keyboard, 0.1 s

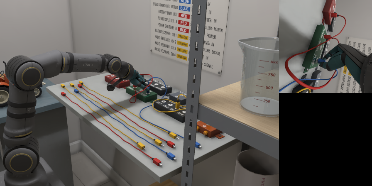R 29 462 1145, 73 68 -3, 5 -2 100, 1, tips 13 30 104, 13 48 105, 6 38 53. Base. Camera 511, 0 39 92, 100 0 0

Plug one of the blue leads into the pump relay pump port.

> f2 s1 x1
